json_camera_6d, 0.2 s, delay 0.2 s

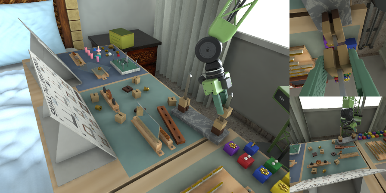R 300 57 714, 31 93 21, 75 -37 56, 34. Base. Camera 585, 4 -81 -59
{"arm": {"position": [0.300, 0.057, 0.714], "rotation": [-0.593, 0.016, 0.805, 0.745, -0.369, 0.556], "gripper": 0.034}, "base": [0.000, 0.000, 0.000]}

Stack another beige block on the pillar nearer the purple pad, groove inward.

{"arm": {"position": [0.298, 0.083, 0.733], "rotation": [-0.593, 0.016, 0.805, 0.745, -0.368, 0.556], "gripper": 0.000}, "base": [0.000, 0.000, 0.000]}
